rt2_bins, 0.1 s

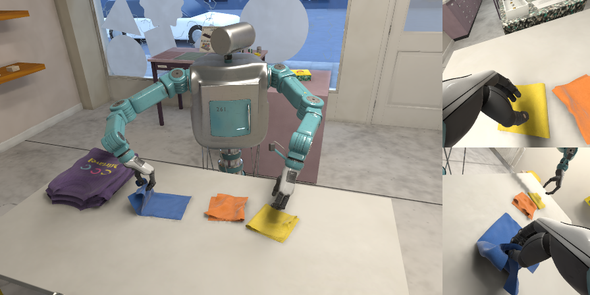R 525 -363 889, -2 -9 -100, 24 97 -10, 0, tips 16 42 122, 24 54 124, 5 56 124. L 662 128 901, -31 -32 -90, -95 10 29, 34, tips 15 -22 124, 21 -71 125, 4 -71 125. Base. Camera 1570 -64 1618, -88 1 -48, 3 100 -4

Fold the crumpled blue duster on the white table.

0 129 133 130 124 130 128 255 128 128 128 128 128 128 128 128 128 128 128 128 128 128 128 164 128 128 128 128 128 128 128 128 128 128 128 128
